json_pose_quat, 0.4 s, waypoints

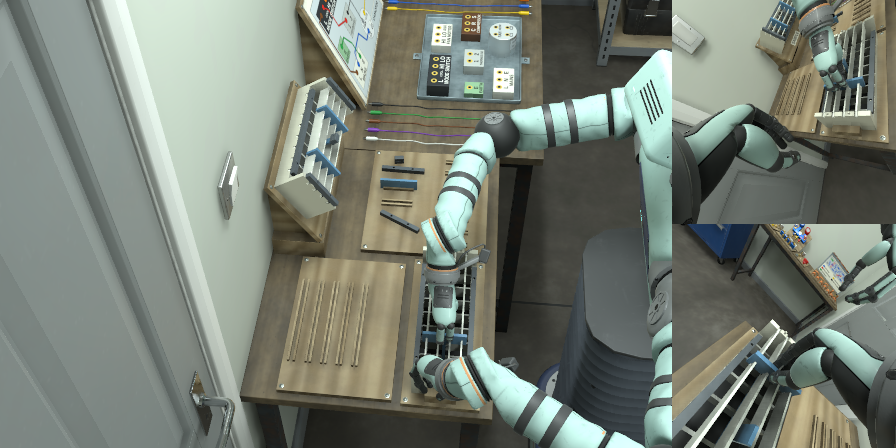R 466 169 88, -3 0 -100, 1 100 0, 2, tips 12 32 105, 18 47 106, 3 47 105. L 480 348 188, 0 0 -100, -77 64 0, 14, tips 13 -26 104, 18 -53 106, 3 -53 106. Base. Camera 462 1104 1523, 13 -63 -76, -99 -14 -6
{"right": {"position": [0.466, 0.169, 0.088], "rotation": [0.015, -0.004, -1.000, -0.001], "gripper": 0.002, "thumb": [0.012, 0.032, 0.105], "index": [0.018, 0.047, 0.106], "middle": [0.003, 0.047, 0.105]}, "left": {"position": [0.480, 0.348, 0.188], "rotation": [0.001, 0.423, -0.906, 0.002], "gripper": 0.014, "thumb": [0.013, -0.026, 0.104], "index": [0.018, -0.053, 0.106], "middle": [0.003, -0.053, 0.106]}, "base": [0.000, 0.000, 0.000]}

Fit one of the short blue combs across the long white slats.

{"right": {"gripper": 0.005, "thumb": [0.012, 0.030, 0.105], "index": [0.018, 0.048, 0.106], "middle": [0.003, 0.048, 0.106]}, "left": {"index": [0.018, -0.053, 0.105], "middle": [0.003, -0.052, 0.105]}}
